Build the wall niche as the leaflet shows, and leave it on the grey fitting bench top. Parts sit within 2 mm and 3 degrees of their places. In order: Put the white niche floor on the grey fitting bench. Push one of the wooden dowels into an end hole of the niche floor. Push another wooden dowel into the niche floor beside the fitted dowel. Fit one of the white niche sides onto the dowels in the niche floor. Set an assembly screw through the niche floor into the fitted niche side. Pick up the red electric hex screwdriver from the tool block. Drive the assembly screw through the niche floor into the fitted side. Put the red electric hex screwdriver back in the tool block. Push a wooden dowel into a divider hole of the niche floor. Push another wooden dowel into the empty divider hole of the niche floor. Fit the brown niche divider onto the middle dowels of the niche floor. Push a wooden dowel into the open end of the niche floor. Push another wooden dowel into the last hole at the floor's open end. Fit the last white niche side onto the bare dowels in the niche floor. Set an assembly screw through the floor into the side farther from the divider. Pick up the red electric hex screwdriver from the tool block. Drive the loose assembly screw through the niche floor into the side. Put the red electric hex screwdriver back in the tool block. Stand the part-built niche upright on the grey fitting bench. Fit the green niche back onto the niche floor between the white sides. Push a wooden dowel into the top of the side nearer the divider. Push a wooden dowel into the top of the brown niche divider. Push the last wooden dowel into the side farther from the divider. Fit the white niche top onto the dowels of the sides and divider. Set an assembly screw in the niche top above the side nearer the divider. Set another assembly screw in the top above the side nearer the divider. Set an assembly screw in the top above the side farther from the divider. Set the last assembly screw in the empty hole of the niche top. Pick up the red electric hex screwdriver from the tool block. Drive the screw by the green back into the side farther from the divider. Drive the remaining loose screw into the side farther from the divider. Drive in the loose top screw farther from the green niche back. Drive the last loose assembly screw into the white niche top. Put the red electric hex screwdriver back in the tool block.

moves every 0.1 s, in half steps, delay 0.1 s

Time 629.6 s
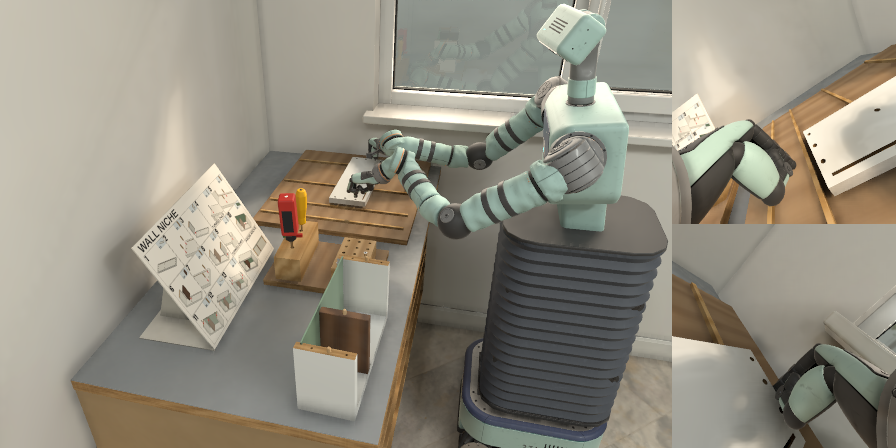C531 R524712715482591536474460588000t518537567i515539604m505537563e612690667 L508704628480595525597522492000t518463567i514460605m505463563e569679546

R516492500487474501500e536510530
R517490498487472501500
R515490498485472500500
R515490500485474500500
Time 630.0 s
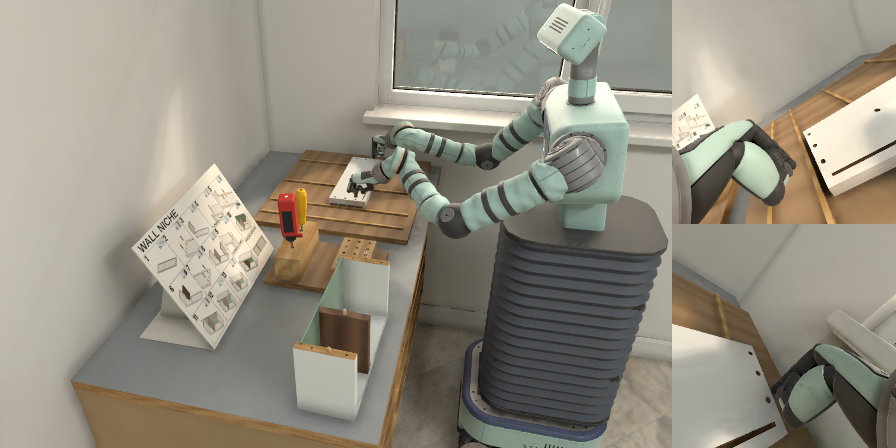C531 R527711715476594523456468584000t518537567i515539604m505537563e620693672 L508704628480595525597523492000t518463567i514460605m505463563e569679546

R515490500485474500500
R515492500487474501500
R515490498487474501500
R513490497488476499500
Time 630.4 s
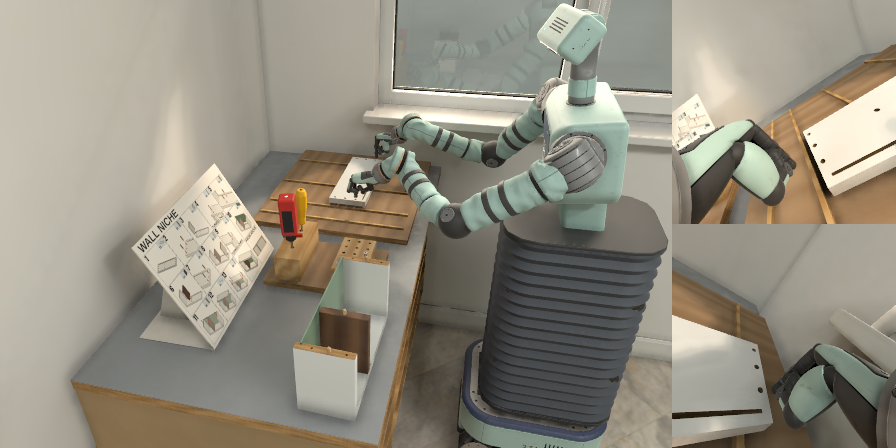C531 R530710714473596508440477576000t518537567i515539604m505537563e626694678 L508704628480595525597522492000t518463567i514460605m505463563e569679546

R509492498492482500500
R507494498494490500500
hold
R502496499498498499500
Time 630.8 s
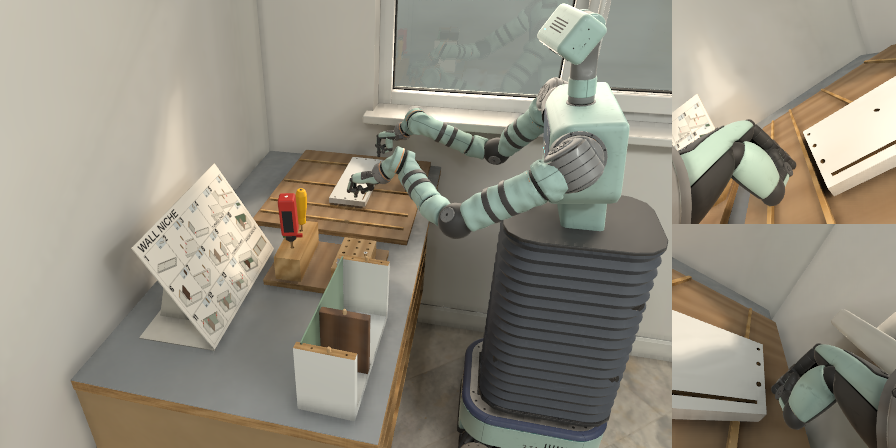C531 R532709714473596499431481570000t518537567i515539604m505537563e630693682 L508704628480595525597523492000t518463567i514460605m505463563e569679546

hold
hold
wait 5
R504510499 L505516505
R506520502 L509534513
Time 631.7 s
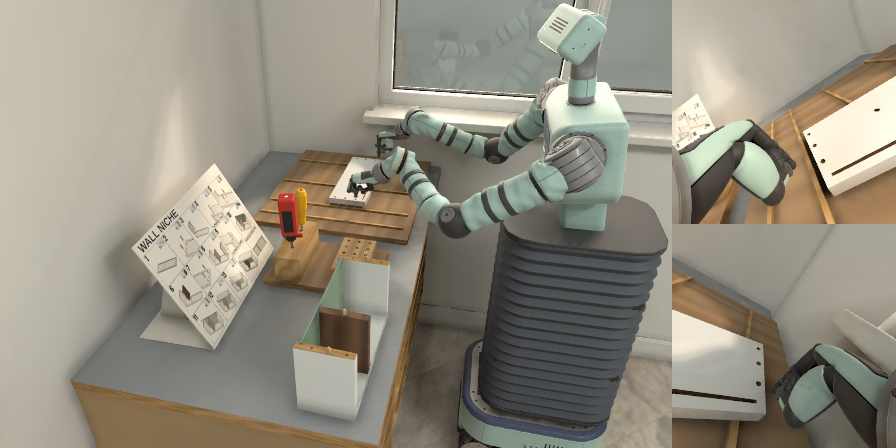C531 R532709714473596498430482570000t518537567i515539604m505537563e630693682 L508704628480595525597523492000t518463567i514460605m505463563e569679546

R502518499 L510540511
R502512492502502501500 L505536505
R502504486 L506522508
R500498484500500500500 L510506511
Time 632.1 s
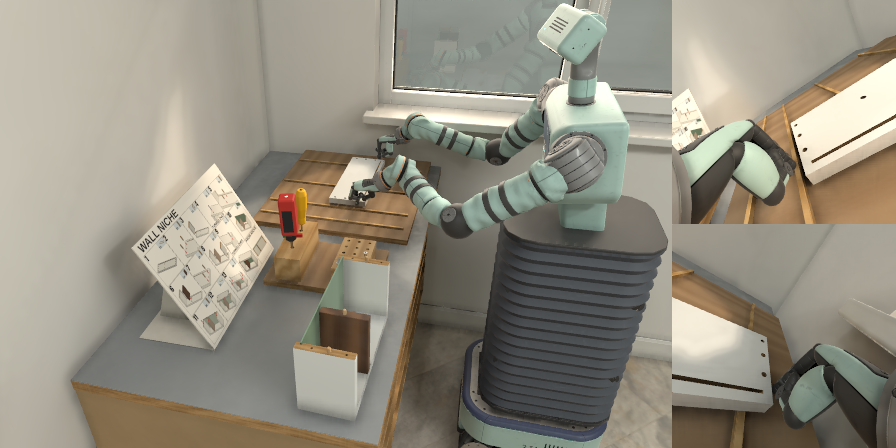C531 R532714714473596498431482570000t518537567i515539604m505537563e631694681 L509713631480595525597522492000t518463567i514460605m505463563e571680549

R502496486 L510498511
R501496488 L508496510
hold
hold
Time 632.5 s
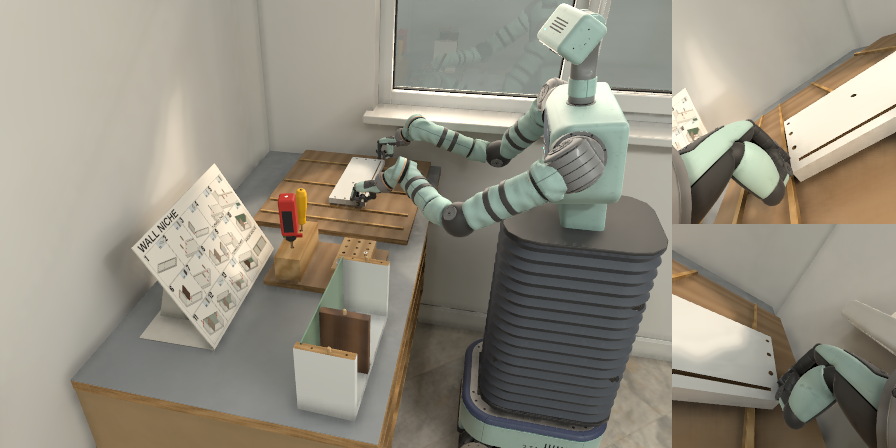C531 R532714712473596499431482570000t518537567i514542605m505537563e631695680 L511714633480595525597523492000t518463567i514458605m505463563e572680551

hold
L503496503i501503499
Ri501496499 Li501504499
hold
Ri501495498
Ri501493498 Li501505498
R498494491i501494498 L503494503
R499484489 L502482499
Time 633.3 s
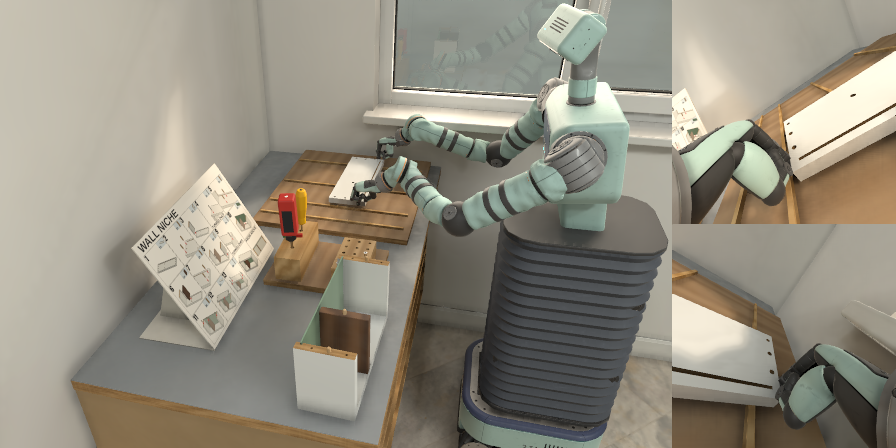C531 R532714712473596499431482570000t518537567i514544606m505537563e631695680 L511714633480595525597523492000t518463567i514459605m505463563e573680551

R498470485i501493498 L503470497i501505498
R497460481 L502460492i500504499
R497456479i501491497 L501454488e486490490
R497450481i502490497 L501448488i501505498
